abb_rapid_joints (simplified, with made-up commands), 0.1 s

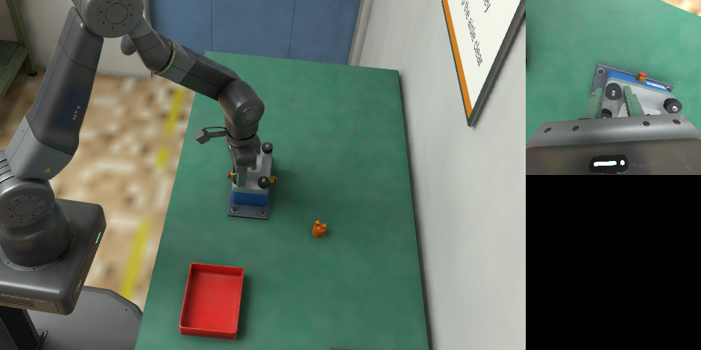R joints -38 39 93 0 48 -167, 471 234 107, 0 0 -100, -41 91 0, 34. Torso joints 513. Base. Camera 591 -696 1175, -4 66 -75, 99 14 6
MoveAbsJ [-37.5,39.1,92.7,0.1,48.2,-167.0], v10, fine, tool0;
g_MoveTo 34.2;
Set_torso [512.6];
Set_base [0.0,0.0,0.0];

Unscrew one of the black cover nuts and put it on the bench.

MoveAbsJ [-37.5,38.4,92.4,0.1,49.2,-164.0], v50, fine, tool0;
Set_base [0.0,0.1,0.0];
